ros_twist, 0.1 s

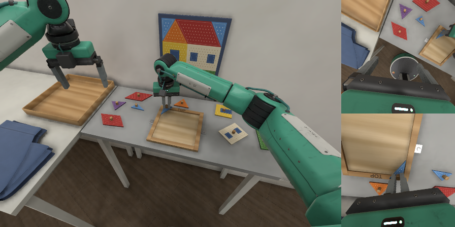R 684 -20 47, 0 0 -100, 2 100 0, 12. L 560 235 270, 0 0 -100, 0 -100 0, 110. Base. Camera 137 -4 556, 70 -4 -72, -6 -100 0

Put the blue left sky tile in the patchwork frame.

right_twist: {linear: {x: -0.002, y: -0.001, z: -0.005}, angular: {x: 0.00, y: 0.00, z: 0.00}}
right_gripper: {position: 0.000}
left_twist: {linear: {x: 0.000, y: 0.000, z: 0.000}, angular: {x: 0.00, y: 0.00, z: 0.00}}
left_gripper: {position: 0.110}
cmd_vel: {linear: {x: 0.000, y: 0.000}, angular: {z: 0.00}}
